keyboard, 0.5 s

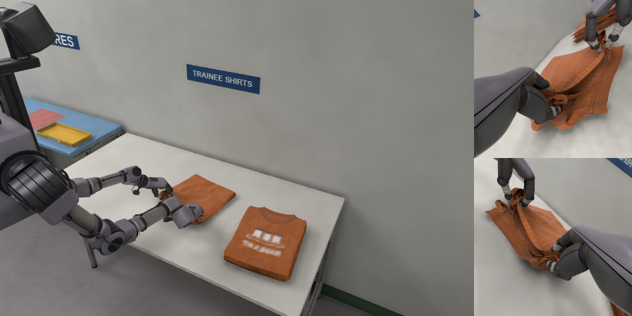R -188 1073 1163, 4 96 29, 14 -29 95, 3, tips 16 44 122, 22 62 126, 5 62 126, -12 58 122, -30 58 109. L -331 1067 1310, 28 96 9, -91 29 -30, 7, tips 16 -38 123, 22 -60 125, 5 -60 125, -12 -59 121, -30 -58 110. Base. Camera 1900, 1 53 85, 100 -2 0

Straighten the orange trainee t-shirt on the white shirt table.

R> a1 r6 s7 z18 thumb -2 -20 5 index 0 10 2 middle 0 7 1 ring -1 7 0 little -1 7 0 L> a6 r5 s2 j1 z13 thumb 0 5 0 index 1 -4 0 middle 0 -4 0 ring 0 -4 0 little -1 -7 0
